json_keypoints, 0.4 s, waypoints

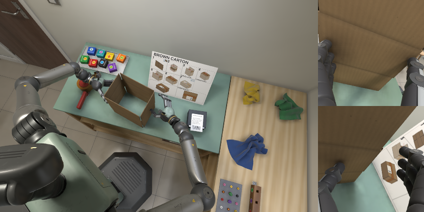R 568 105 170, 14 93 -35, 86 5 50, 96, tips 0 -57 145, 23 56 147, 0 56 147, -23 56 147. L 425 368 142, 28 -94 -21, -90 -33 28, 126, tips 0 77 145, 23 -74 146, 0 -74 147, -23 -74 147. Base. Camera 291 -189 1224, 24 25 -94, 71 -71 0
{"right": {"points": [550.7, -6.0, 211.6, 517.8, 102.1, 141.1, 618.0, 108.3, 199.1], "thumb": [0.0, -57.5, 145.3], "index": [23.0, 56.2, 146.9], "middle": [0.0, 56.2, 146.9], "ring": [-23.0, 56.2, 146.9]}, "left": {"points": [391.9, 480.7, 166.9, 359.3, 344.2, 162.0, 491.2, 392.3, 121.7], "thumb": [0.0, 76.9, 144.9], "index": [23.0, -74.2, 146.2], "middle": [0.0, -73.9, 146.6], "ring": [-23.0, -73.9, 146.6]}, "base": [0.0, 0.0, 0.000]}

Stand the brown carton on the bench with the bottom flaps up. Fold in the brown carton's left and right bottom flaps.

{"right": {"points": [558.3, -34.4, 212.8, 515.4, 72.9, 132.8, 638.6, 81.0, 211.0], "thumb": [0.0, -74.0, 144.4], "index": [23.0, 72.3, 147.0], "middle": [0.0, 72.3, 147.0], "ring": [-23.0, 72.2, 147.0]}, "left": {"points": [384.3, 503.9, 165.8, 361.3, 371.2, 157.8, 472.6, 411.0, 123.9], "thumb": [0.0, 60.6, 145.5], "index": [23.0, -57.5, 146.5], "middle": [0.0, -57.8, 146.9], "ring": [-23.0, -57.8, 146.9]}, "base": [0.0, -0.1, 0.000]}
